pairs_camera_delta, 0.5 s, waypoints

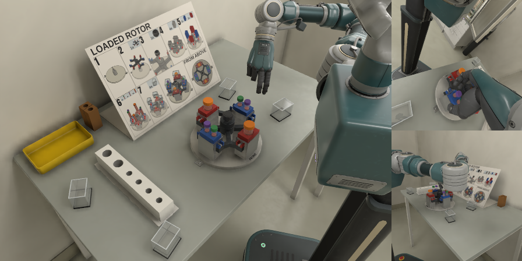R 217 -150 1014, 1 71 71, -22 69 -69, 46, tips 15 16 124, 24 78 125, 6 77 125, -10 41 60, -22 40 55. Base. Camera 1583, -1 -71 -71

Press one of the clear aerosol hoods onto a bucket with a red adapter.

position x=+87 y=-7 z=+60 rotation rx=-0.6 ry=-25.6 rz=-26.2 grip=+18 thumb thumb_x=+0 thumb_y=-9 thumb_z=+0 index index_x=+0 index_y=+8 index_z=+0 middle middle_x=+0 middle_y=+9 middle_z=+0 ring ring_x=+0 ring_y=-1 ring_z=+5 little little_x=+1 little_y=-1 little_z=+5 | base forward=+0 left=+0 turn_left=+0.0
